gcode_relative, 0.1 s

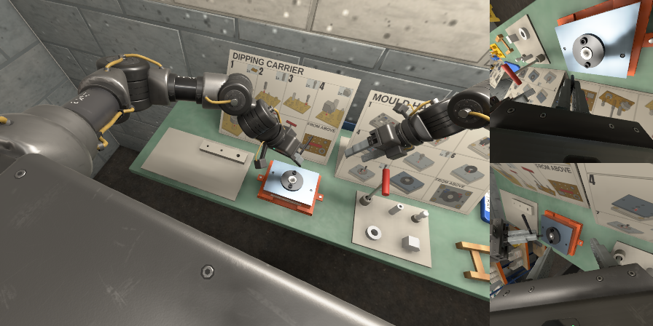R 585 -107 171, -14 53 -84, 47 -71 -53, 70. L 523 46 137, 21 -58 -79, 40 79 -46, 5. Base. Head 25 58. Camera 113 29 731, 48 22 -85, 42 -91 0

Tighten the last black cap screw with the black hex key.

T1 G91 G1 X0.1 Y-1.2 Z0.1 A-0.4 B0.1 C0.4 S69.8
T2 G91 G1 X-0.3 Y-1.8 Z-2.4 A3.3 B-0.5 C-3.6 S0.0
